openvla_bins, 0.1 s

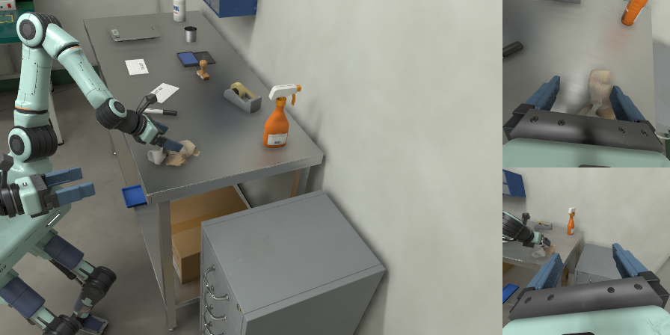R -371 30 912, 82 -25 51, 57 30 -76, 94. L -257 -93 1321, 57 24 78, 56 58 -59, 94. Camera 1714, 9 -75 -65

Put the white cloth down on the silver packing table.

128 128 128 128 128 128 255 123 119 114 128 128 128 255
